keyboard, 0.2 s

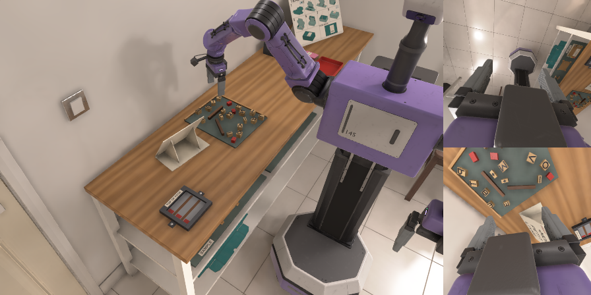R -24 798 1171, 0 100 0, 44 0 -90, 94. L 379 563 279, 0 100 0, -82 0 57, 94. Base. Camera 1033, 0 71 71, 100 0 0

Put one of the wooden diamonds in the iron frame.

R> d2 f11 w7 e5
